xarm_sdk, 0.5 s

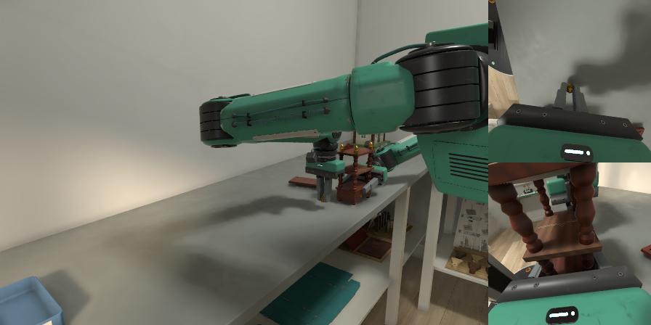R 467 -73 45, -17 95 -26, 99 17 0, 72. L 473 59 34, 0 0 -100, 99 17 0, 13. Base. Camera -189 743 371, 83 -50 -23, -52 -85 -3
right.set_servo_cartesian([467.5, -73.4, 45.4, 179.8, -75.2, 100.1])
right.set_gripper_position(555)
left.set_servo_cartesian([472.7, 59.3, 34.2, -179.8, -0.2, 99.7])
left.set_gripper_position(100)
base.move(0.0, 0.0, 0.0)

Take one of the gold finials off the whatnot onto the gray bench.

right.set_servo_cartesian([466.4, -73.3, 40.6, 179.7, -75.2, 100.2])
right.set_gripper_position(477)
left.set_servo_cartesian([473.0, 58.2, 12.2, -179.9, -0.2, 99.7])
left.set_gripper_position(0)
